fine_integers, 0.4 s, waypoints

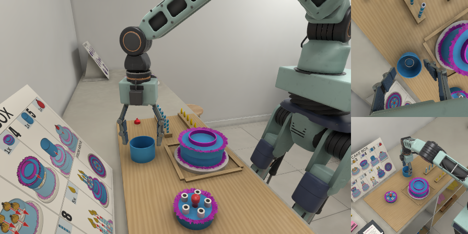R 634 -32 71, 0 0 -100, -94 35 0, 91. Base. Camera 708 508 383, -29 -87 -40, -95 31 2
63430,-3191,7131,17936,-25774,53,9096,0,0,0

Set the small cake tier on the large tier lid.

63484,-3221,5561,17983,-25768,41,9095,-2,3,-1
